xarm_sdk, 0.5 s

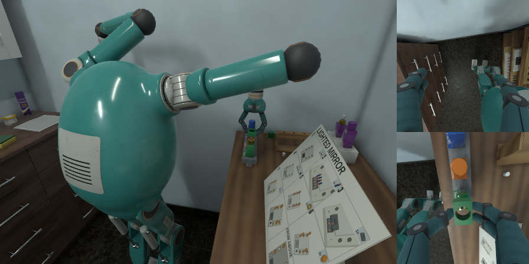R 313 -402 148, -1 0 -100, 17 -99 0, 29, tips 0 -23 145, 12 23 146, -12 23 146. L 283 330 319, 0 0 -100, 0 -100 0, 126, tips 0 75 145, 12 -74 147, -12 -74 147. Base. Camera -533 -555 559, 80 39 -45, 43 -90 -3
right.set_servo_cartesian([313.1, -401.7, 147.7, 180.0, 0.6, 9.6])
right.set_gripper_position(196)
right.move_thumb(0.0, -23.0, 145.0)
right.move_index(11.5, 23.0, 146.3)
right.move_middle(-11.5, 23.3, 146.0)
left.set_servo_cartesian([282.7, 329.5, 318.6, 179.8, -0.2, 0.0])
left.set_gripper_position(850)
left.move_thumb(0.0, 75.1, 145.5)
left.move_index(11.5, -74.1, 146.5)
left.move_middle(-11.5, -74.1, 146.5)
base.move(0.0, 0.0, 0.0)

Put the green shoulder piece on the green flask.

right.set_servo_cartesian([311.1, -401.7, 135.6, 180.0, 0.6, 9.1])
right.set_gripper_position(95)
right.move_thumb(0.0, -11.0, 140.9)
right.move_index(11.5, 13.3, 143.6)
right.move_middle(-11.5, 14.2, 143.4)
left.set_servo_cartesian([282.8, 329.5, 318.6, 179.8, -0.2, 0.0])
base.move(0.0, -0.1, 0.0)
